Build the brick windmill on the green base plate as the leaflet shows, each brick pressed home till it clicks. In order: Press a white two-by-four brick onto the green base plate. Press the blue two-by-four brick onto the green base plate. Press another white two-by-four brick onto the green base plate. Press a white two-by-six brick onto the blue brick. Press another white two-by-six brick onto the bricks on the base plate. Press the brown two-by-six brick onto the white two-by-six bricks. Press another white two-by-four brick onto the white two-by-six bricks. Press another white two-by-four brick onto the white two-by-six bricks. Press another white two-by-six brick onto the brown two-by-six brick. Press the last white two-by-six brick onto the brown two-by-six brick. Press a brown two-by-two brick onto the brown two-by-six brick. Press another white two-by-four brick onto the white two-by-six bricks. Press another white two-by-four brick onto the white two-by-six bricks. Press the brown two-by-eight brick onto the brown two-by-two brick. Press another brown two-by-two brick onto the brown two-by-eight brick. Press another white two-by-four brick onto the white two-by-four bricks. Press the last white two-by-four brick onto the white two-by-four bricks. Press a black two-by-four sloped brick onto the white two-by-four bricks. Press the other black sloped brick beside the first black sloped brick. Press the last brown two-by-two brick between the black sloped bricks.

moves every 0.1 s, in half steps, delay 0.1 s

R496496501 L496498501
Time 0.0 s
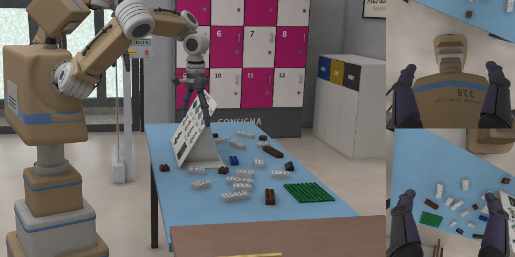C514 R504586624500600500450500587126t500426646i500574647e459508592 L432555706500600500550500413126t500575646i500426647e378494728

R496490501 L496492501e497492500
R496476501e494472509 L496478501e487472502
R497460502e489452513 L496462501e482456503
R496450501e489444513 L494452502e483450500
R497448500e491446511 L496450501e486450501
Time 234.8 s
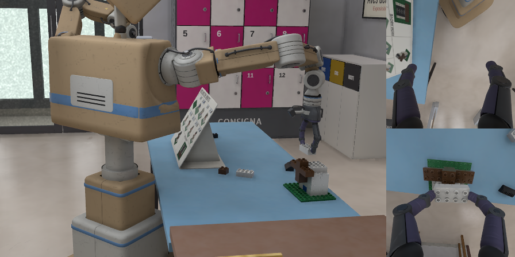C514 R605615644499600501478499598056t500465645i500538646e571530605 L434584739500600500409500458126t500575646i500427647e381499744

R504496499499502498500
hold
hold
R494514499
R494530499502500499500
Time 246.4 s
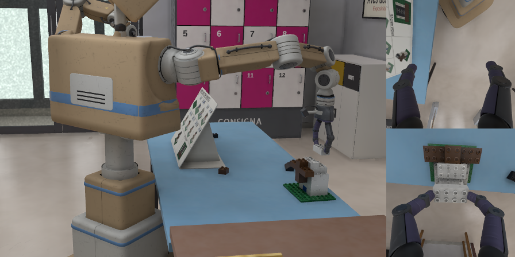C514 R614615645500600500480500598056t500463646i500536646e571532615 L434584739500600500409500458126t500575646i500427647e381498745

R494512499502500499500
R493528500
R494532499
R496530498
R496522501
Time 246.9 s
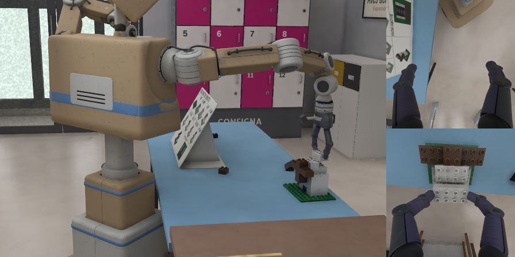C514 R614621645500600500480500598056t500463646i500536646e572534614 L434584739500600500409500458126t500575646i500427647e381498745

R493512500
hold
hold
R496496498
hold
hold
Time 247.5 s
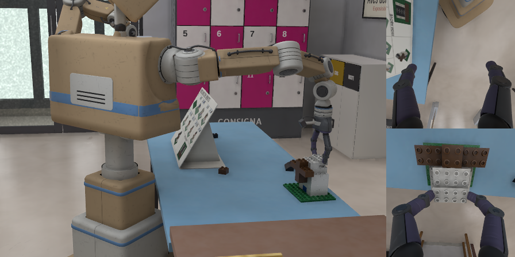C514 R613624645500600501480499598056t500463646i500536646e572536613 L434584739500600500409500458126t500575646i500427647e381498745

R496498498
R494500499
R494502499
R497504500
R496504498
R494506499
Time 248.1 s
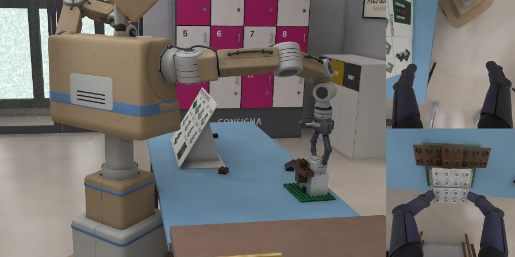C514 R613626645500600501480499598056t500463646i500536646e572537614 L434584739500600500409500458126t500575646i500427647e381498745

R496514498
R497520500
R497524500
R496526498
R496526498
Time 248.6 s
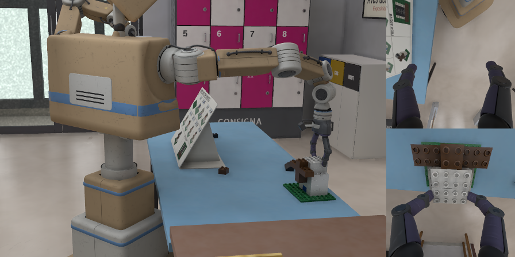C514 R613627645501600501480499598056t500463645i500535645e572538614 L433584739500600500409500458126t500575646i500427647e381498745

R498522497
R498510497
R498500497
R498498497
hold
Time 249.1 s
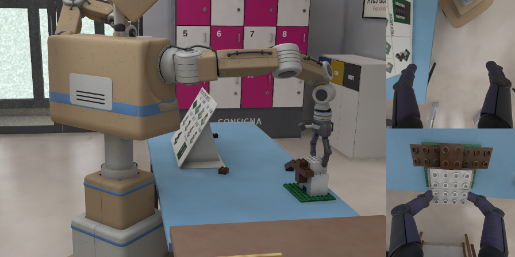C514 R613628645500600501480500598056t500462645i500535646e572538614 L434584739500600500409500458126t500575646i500427647e381498745

hold
R496496498t500529492i500461486
R496494498t500510499i500485498
R496492498t500499500i500501500
R496488498t500497500i500502500
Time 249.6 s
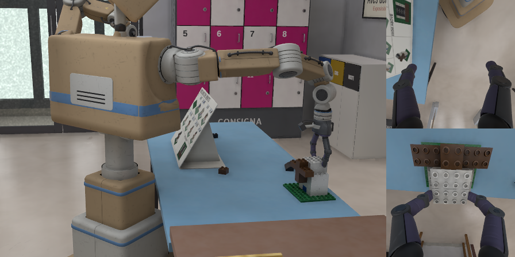C514 R613627645500600501480499598058t500462646i500536646e572538614 L434584739500600500409500458126t500575646i500427647e381498745

R497486500t500495500i500504500
R497486500t500491500i500510500
R494488499
R494486499t500496500i500506500
R497468500t500500501
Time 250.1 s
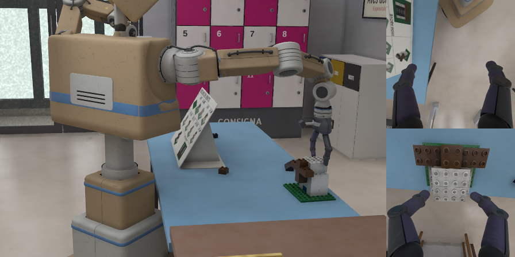C514 R613625645500600501480500598078t500452646i500546646e572537613 L434584739500600500409500458126t500575646i500427647e381498745

R497448500t500501500
R496450498t500501500
R496468498498500501500
R496484498
hold
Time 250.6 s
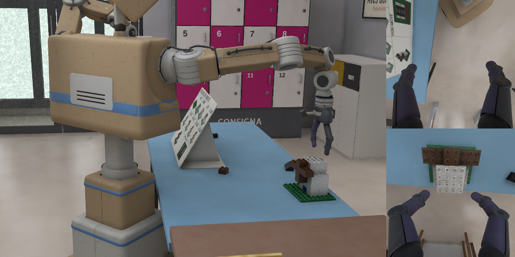C514 R613616645500600500480500598077t500453646i500547646e572532613 L434584739500600500409500458126t500575646i500427647e381498745

hold
hold
B502502503
B509508511
B518516521
B527523531
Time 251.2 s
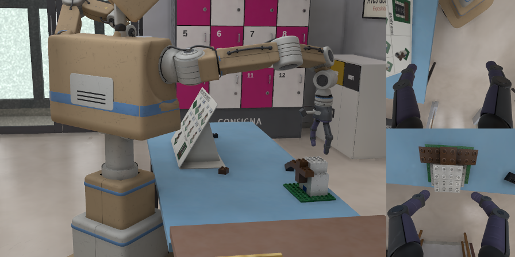C514 R613616651500600501478499597077t500453646i500547646e572532624 L431583742500600501410500456126t500575646i500427647e377498748

B532528539
B535531543
B537533544
B534530541
B528525534
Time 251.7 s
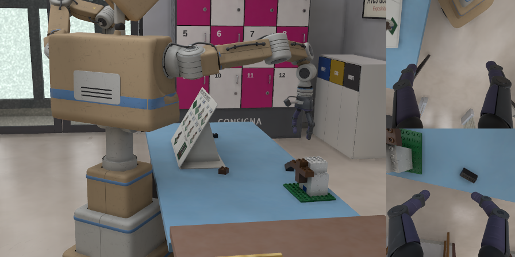C514 R605616702500600500463500593077t500453646i500547646e569532668 L412584765500600500418500443126t500575646i500427647e357498761

B521519526
B511510514
hold
hold
hold
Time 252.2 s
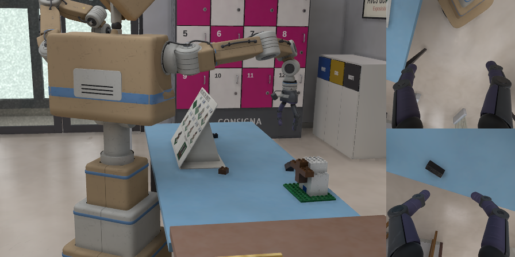C514 R600615723500600500457500591077t500453646i500547646e567532682 L403584772500600501422500438126t500575646i500427647e350498765

R497498502
hold
hold
hold
hold
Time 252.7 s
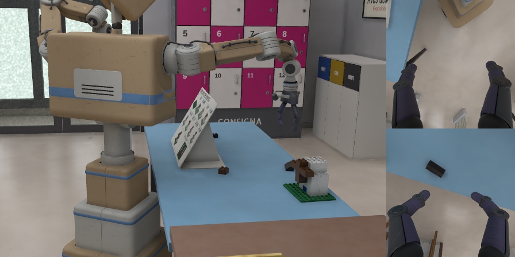C514 R600616723500600500457500590077t500453646i500547646e567532682 L403584772500600500422500437126t500575646i500427647e351498765

hold
hold
R497510492500510500500
R499528481500522500500
R501550464500534497500
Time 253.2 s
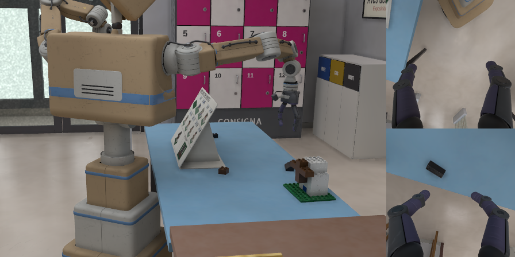C514 R600618722500600500462500593077t500453646i500547646e568534681 L403584772500600500422500438126t500575646i500427647e351498765

R503570453502546499500
R504576450500552500500
R503570453500548500500
R501552464502536499500
R501532477502524499500
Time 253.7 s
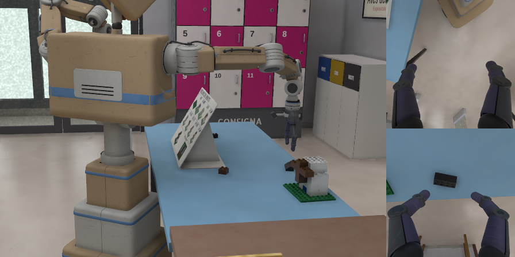C514 R602636710500600499503501600077t500453646i500547646e570544672 L403584772500600500422500438126t500575646i500427647e351498765

R499514488
hold
hold
R497496500500500500500
hold
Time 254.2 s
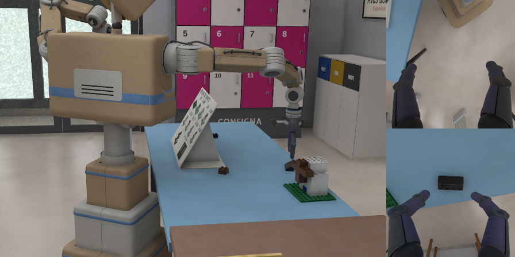C514 R602640708500600500510500599077t500453646i500547646e570545671 L403584772500600500422500438126t500575646i500427647e351498765

hold
R496520498
R498544497
R499548498
R497538500
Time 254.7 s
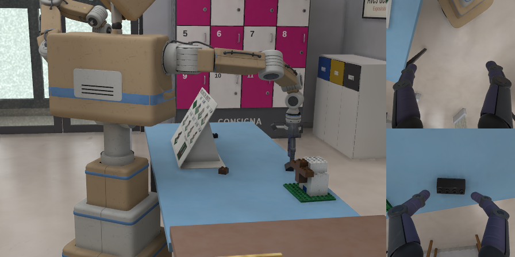C514 R602646708500600500510500599077t500453646i500547646e570548672 L403584772500600500422500438126t500575646i500427647e351498765

R496524498
R497512500
hold
hold
R498496497
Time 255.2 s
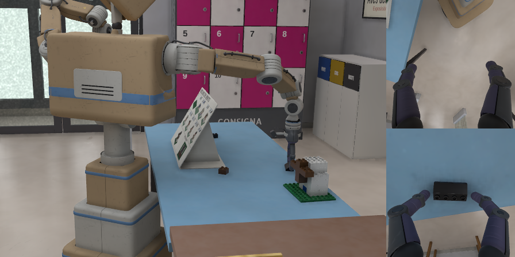C514 R602652708500600500510500599077t500453646i500547646e569552675 L403584772500600500422500438126t500575646i500427647e351498765

hold
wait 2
Rt500504500i500494500
hold
Rt500504500
Rt500505500i500495500
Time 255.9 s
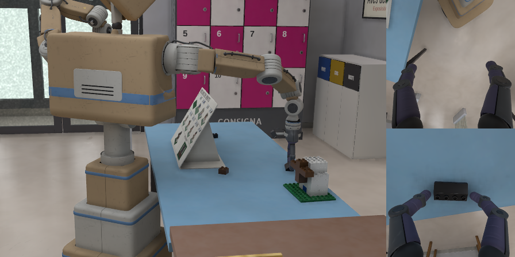C514 R602652708500600500510500599069t500456646i500542646e569552675 L403584772500600500422500438126t500575646i500427647e351498765

Rt500505500i500495500
Rt500505500i500495500
Rt500505500i500495500
Rt500507499i500490499
Rt500520496i500470493
Rt500532490i500454482
R497490500t500535488i500450478
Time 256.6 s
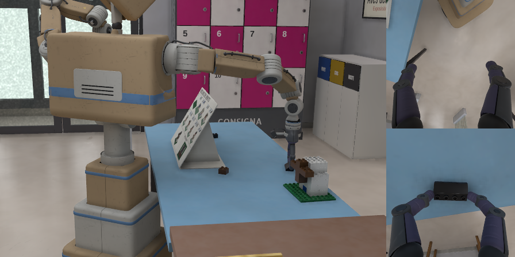C514 R602652708500600500510500599058t500462646i500536646e569552675 L403584772500600500422500438126t500575646i500427647e351498765

R497480500t500537487i500449477
R496468501500504500500
R495454504500512500500
R494444509500522500500
R492440516500534500500
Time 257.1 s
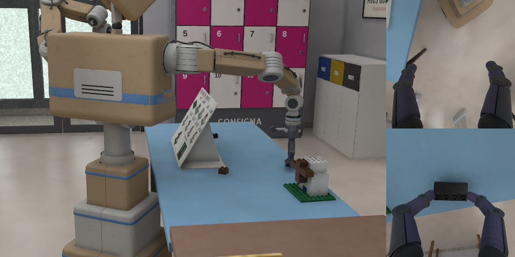C514 R602646709500600500514500599056t500463645i500536646e570549673 L403584772500600500422500438126t500575646i500427647e351498765

R489440523500544500500e497472512
R487442527500548500500
R485446531500548500500
R485448533500550500500
R486448535500548500500e489472535
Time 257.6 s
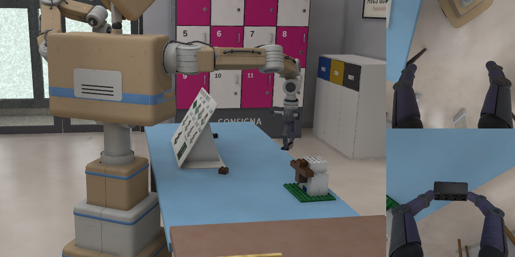C514 R599630716501600500555499583056t500463645i500536646e570542676 L403584772500600500422500438126t500575646i500427647e351498765

R487446537500550500500e485464541
R486448535500548500500e483468542
R487454529500544500500e486474535
R489462525500534500500e486478532
R491476514500524500500e487486527
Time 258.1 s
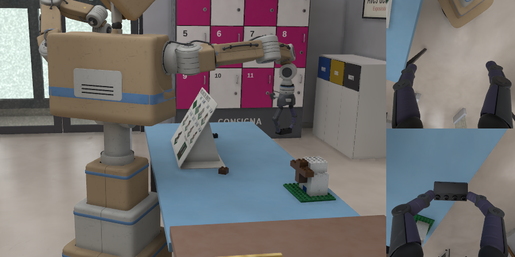C514 R597618725500600500583499555056t500463645i500536646e567534682 L403584772500600501422500438126t500575646i500427647e351498765

R493484507500514500500
hold
hold
hold
B497498497
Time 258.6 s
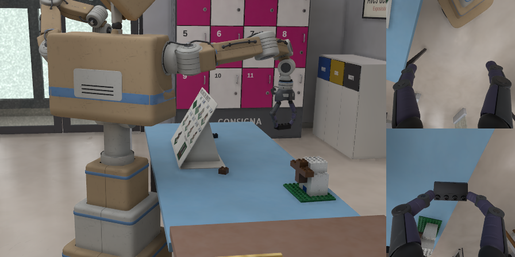C514 R596615728500600500589500545056t500463645i500536646e566532685 L403584772500600500422500438126t500575646i500427647e351498765

B489492487
B478484473
B468477461
B461473454
B457470450
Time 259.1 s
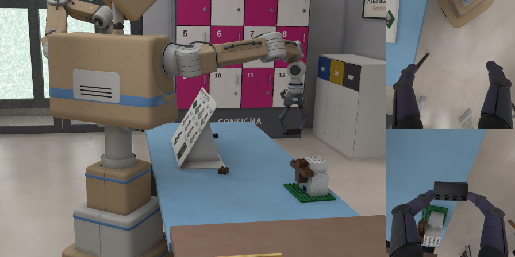C514 R603615699501600500593500536056t500463645i500536646e569532664 L415584761500600500416500445126t500575646i500427647e359498760

B458471451
B463475456
B471480465
B482487478
B493495492
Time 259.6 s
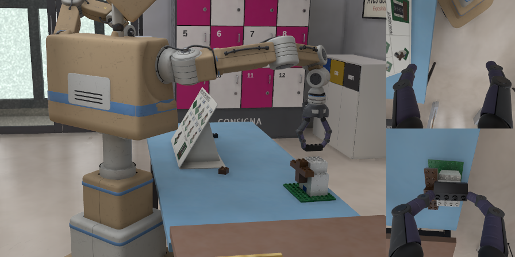C514 R609615647500600501598500521056t500463645i500536646e569532614 L433584738500600501409500459126t500575646i500427647e380498746

hold
hold
hold
hold
hold
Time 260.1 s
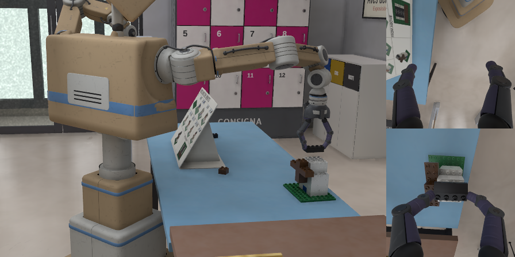C514 R609615647500600500598500521056t500463645i500536646e569532613 L434584739500600501409500459126t500575646i500427647e381498745

hold
hold
hold
hold
R495506496
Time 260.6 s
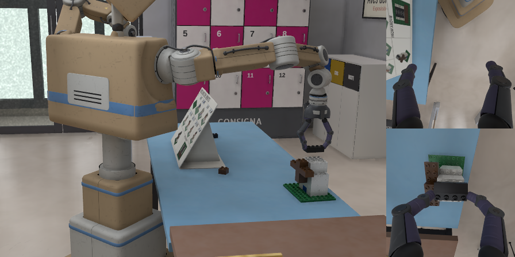C514 R609615647500600500598500521056t500463645i500536646e569532613 L433584739500600500409500459126t500575646i500427647e381498745

R495516496502502499500
R496518498
R497514500
R496506498
R496500501
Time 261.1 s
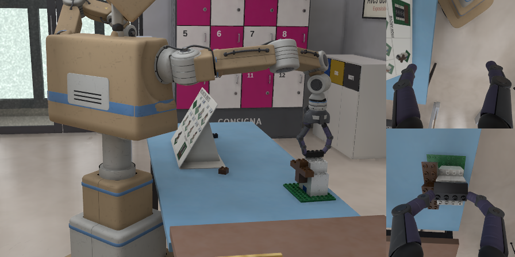C514 R609620647501600501598499520056t500463645i500536646e569535612 L433584739500600500409500459126t500575646i500427647e381498745

hold
hold
R496496498
hold
hold
hold
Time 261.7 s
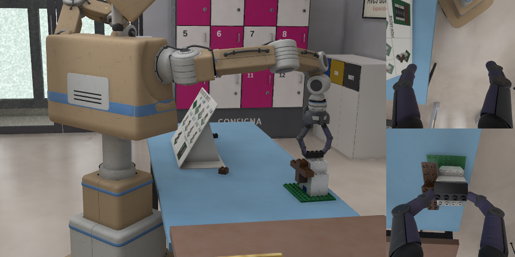C514 R609620647501600501598499520056t500463645i500536646e569535612 L433584739500600500409500459126t500575646i500427647e381498745

hold
R497498500499500498500
R497500500
R496504498
R496506498
R497506500
R497512500
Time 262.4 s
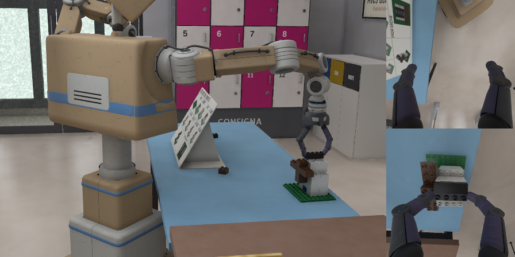C514 R609621647501600500598499520056t500463645i500536646e569535612 L433584739500600500409500459126t500575646i500427647e381498745

R497520500
R497522500
R499524498
R499526498
R499524498
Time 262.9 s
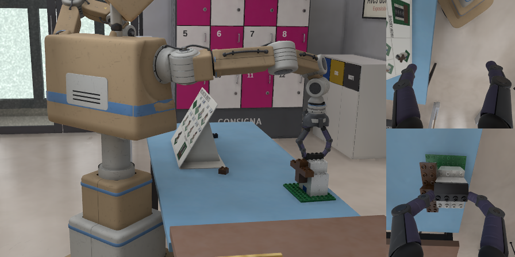C514 R608622647502600501598498520056t500464645i500537646e569537613 L433584739500600500409500459126t500575646i500427647e381498745

R499512498
R499502498
R499502498
hold
hold
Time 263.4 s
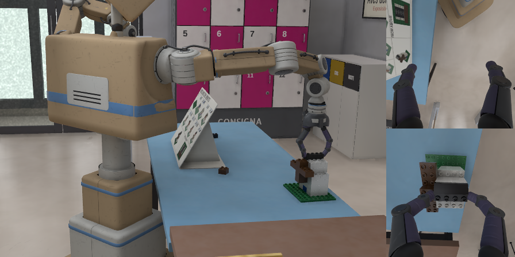C514 R609622647501600500598499520056t500464645i500537646e569536613 L433584739500600500409500459126t500575646i500427647e381498745

hold
Rt500527493i500459487
R498500497t500509499i500485498
Rt500499500i500501500
R496500498t500497500i500503500
R496498498t500496500i500505500
R496494498t500491500i500509500
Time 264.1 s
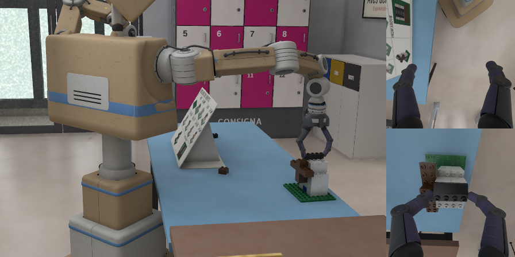C514 R609622647501600500598499520062t500461645i500539646e569536613 L433584739500600500409500459126t500575646i500427647e381498745

R496486498t500491500
R496476498500500503500t500495501i500505501
R497458500
R496444501
R494450499i500499500
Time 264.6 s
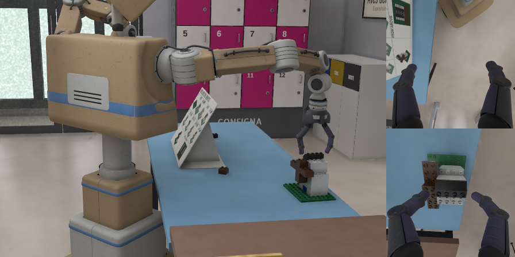C514 R609616647500600500598500520078t500452646i500548647e569532613 L433584739500600501409500459126t500575646i500427647e381498745

R496466498e496480508
R496484498e496484508
Re497492510
hold
hold
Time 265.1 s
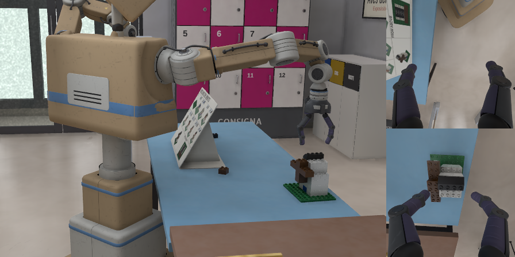C514 R609610647500600500598500520078t500453646i500547647e568529613 L433584739500600500409500459126t500575646i500427647e381498745

hold
B503503501
B507508503
B513513506
B518518508
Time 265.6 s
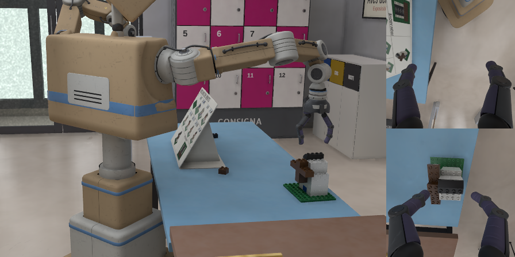C514 R608610652500600500598500521078t500453646i500547647e567529619 L432584743500600501409500459126t500575646i500427647e379498749

B523524510
B528529512
B532533514
B535536515
B539540517
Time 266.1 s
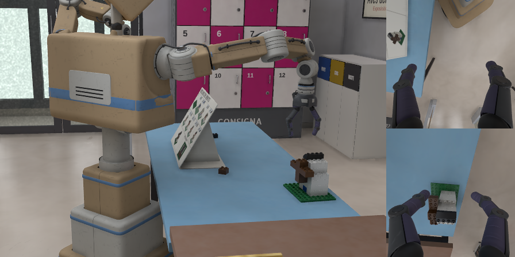C514 R604611679500600500597500525078t500453646i500547647e565529640 L424584762500600501411500455126t500575646i500427647e372498763

B540542518
B543546519
B543546519
B546548520
B545547520
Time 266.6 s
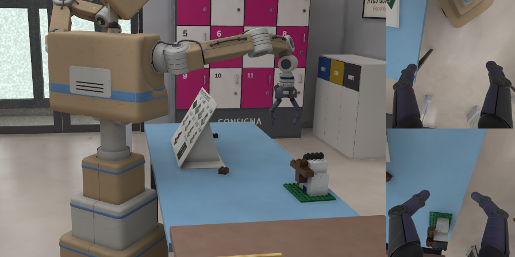C514 R593610727500600500595500532078t500453646i500547647e557529689 L407584796500600501415500448126t500575646i500427647e354498796

B544546520
B542544519
B540542518
B538539517
B534535515
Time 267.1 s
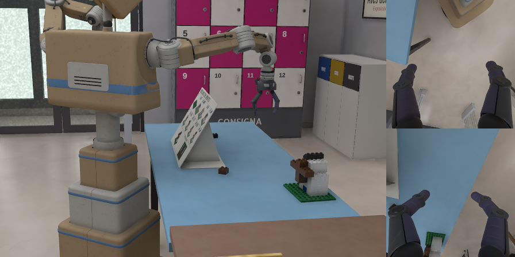C514 R581610767500600500592500538078t500453646i500547647e549529723 L391584824500600500418500443126t500575646i500427647e340498818

B530532513
B527528512
B523523510
B517518507
B512513505
